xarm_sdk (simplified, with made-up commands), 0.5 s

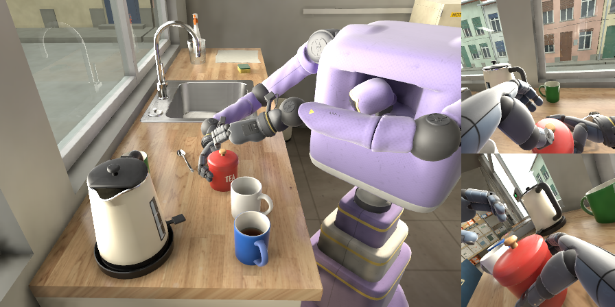R 489 -295 47, 5 95 -32, 100 -5 -1, 80, tips 17 -10 105, 26 86 107, 7 86 107. L 491 -265 158, -3 -62 -78, -94 28 -19, 44, tips 17 -11 105, 26 -70 106, 7 -70 106. Camera 992 276 579, -58 -62 -53, -72 69 -1
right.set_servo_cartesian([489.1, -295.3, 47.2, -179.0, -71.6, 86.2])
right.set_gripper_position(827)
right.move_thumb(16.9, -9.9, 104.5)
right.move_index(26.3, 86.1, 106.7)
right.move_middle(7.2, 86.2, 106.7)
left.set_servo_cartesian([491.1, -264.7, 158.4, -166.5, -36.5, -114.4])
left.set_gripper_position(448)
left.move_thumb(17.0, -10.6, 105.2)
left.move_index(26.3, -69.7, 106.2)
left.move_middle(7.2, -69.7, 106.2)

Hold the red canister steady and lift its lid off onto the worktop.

right.set_servo_cartesian([489.2, -295.3, 47.1, -178.7, -71.5, 85.9])
right.set_gripper_position(666)
right.move_thumb(17.1, 23.2, 108.1)
right.move_index(26.3, 57.7, 104.2)
right.move_middle(7.2, 68.6, 106.7)
left.set_servo_cartesian([487.9, -279.9, 129.5, -166.2, -36.0, -115.1])
left.set_gripper_position(342)
left.move_thumb(17.1, -16.2, 105.2)
left.move_index(26.3, -65.6, 106.2)
left.move_middle(7.2, -67.2, 106.2)
